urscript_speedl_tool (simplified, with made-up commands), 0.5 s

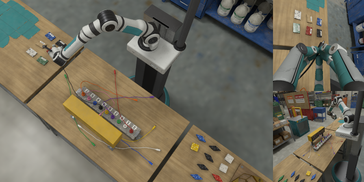R -482 1597 1050, -33 65 68, 94 22 25, 7, tips 0 -11 145, 10 -3 144, 7 9 144, -6 11 144, -11 -6 144. Base. Camera 1965, 5 90 42, 100 -6 0

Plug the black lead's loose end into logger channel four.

speedl(in_tool([0.174, 0.064, -0.122, 0.00, 0.13, 0.02]), a=5)
rq_move(255)
set_thumb([0.000, 0.000, 0.000])
set_index([0.000, 0.000, 0.000])
set_middle([0.000, 0.000, 0.000])
set_ring([0.000, 0.000, 0.000])
set_little([0.000, 0.000, 0.000])
set_base([0.000, 0.000, 0.000])
